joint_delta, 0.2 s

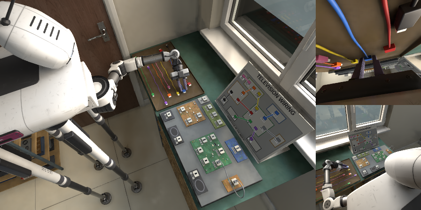R joints -75 67 86 91 -115 -86 81, 700 92 21, -7 -74 -66, 100 -9 0, 24. Torso joints 595. Base. Camera 377 -591 1006, 11 54 -83, 93 -36 -11

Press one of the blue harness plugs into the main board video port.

R500500500500500500500476 B500500500
